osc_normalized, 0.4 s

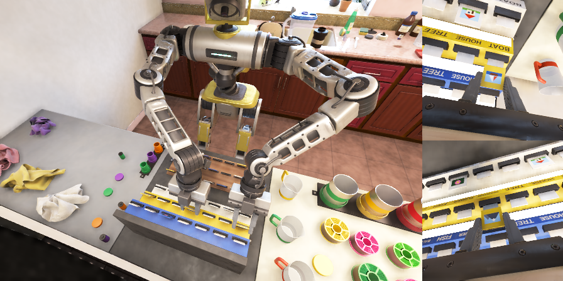R 580 43 116, 22 0 -97, 0 100 0, 38. L 581 211 113, 54 0 -84, 0 100 1, 38. Base. Camera 769 196 714, -60 -23 -76, -32 95 -3

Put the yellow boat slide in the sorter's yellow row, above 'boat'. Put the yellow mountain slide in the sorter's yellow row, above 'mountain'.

[0.000, 0.002, -0.038, 0.000, 0.000, 0.000, 0.38, -0.006, -0.002, -0.032, 0.000, 0.000, 0.000, 0.38, 0.000, 0.000, 0.000]
